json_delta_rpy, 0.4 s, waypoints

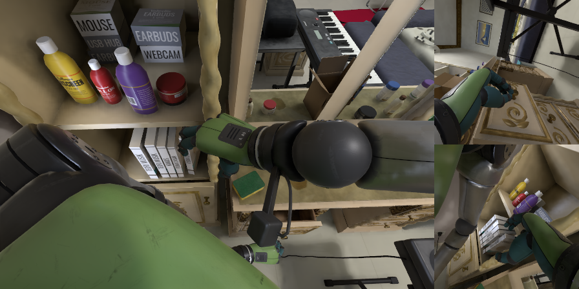R 229 177 1097, -2 31 -95, -15 94 31, 67, tips 15 6 124, 24 88 125, 7 88 126, -10 40 66, -22 40 59. L 314 -66 579, 72 -6 -70, -30 87 -38, 0, tips 15 -42 124, 24 -51 125, 6 -51 125, -10 -41 60, -21 -40 55. Camera 104 44 1438, 41 34 -84, 64 -77 0

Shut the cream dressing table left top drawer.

{"right": {"position": {"x": 33.1, "y": -31.7, "z": -87.5}, "rotation": {"roll": -2.1, "pitch": 5.4, "yaw": -11.0}, "grip": 0.81, "thumb": {"thumb_x": 0.0, "thumb_y": -5.2, "thumb_z": -0.1}, "index": {"index_x": 0.0, "index_y": 4.4, "index_z": -0.1}, "middle": {"middle_x": -0.5, "middle_y": 4.6, "middle_z": -0.1}, "ring": {"ring_x": -0.1, "ring_y": 0.5, "ring_z": -0.5}, "little": {"little_x": 0.4, "little_y": 0.0, "little_z": -0.2}}, "left": {"position": {"x": 9.0, "y": 19.1, "z": -30.0}, "rotation": {"roll": 4.8, "pitch": -2.5, "yaw": -1.5}, "thumb": {"thumb_x": 0.1, "thumb_y": -3.1, "thumb_z": -1.0}, "index": {"index_x": -0.6, "index_y": 1.8, "index_z": -0.8}, "middle": {"middle_x": -0.2, "middle_y": 1.9, "middle_z": -1.0}, "ring": {"ring_x": -0.1, "ring_y": -0.2, "ring_z": -0.5}, "little": {"little_x": 0.8, "little_y": 0.3, "little_z": 0.3}}}
